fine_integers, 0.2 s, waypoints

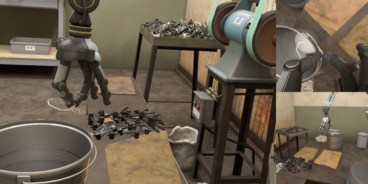R 628 -245 738, -7 -6 -100, 82 56 -9, 0, tips 0 -12 175, 30 97 176, 0 10 178, -30 97 176. Camera 638 -1160 1071, 17 93 -31, 98 -16 8
62779,-24457,73818,-14442,-27478,1360,0,0,-1216,17507,3034,9699,17580,0,952,17768,-3035,9700,17580

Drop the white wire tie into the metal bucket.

60369,-29362,73403,-14553,-27296,1350,0,0,-235,17087,3034,9665,17597,0,-644,17028,-3034,9666,17597
